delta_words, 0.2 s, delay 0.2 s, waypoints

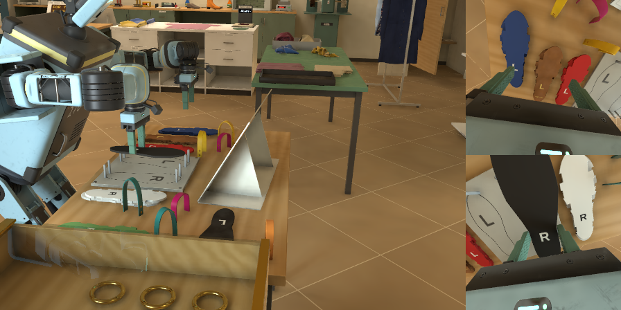R -294 510 1403, 0 100 -1, -25 -1 -97, 54. L -169 476 1838, 0 100 -1, -11 -1 -99, 110. Base. Camera 636, 1 35 93, 100 -2 0

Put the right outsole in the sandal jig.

R left 23 down 41 away 28 ccw 7 close 9 L right 0 tipaway 0 B499500500
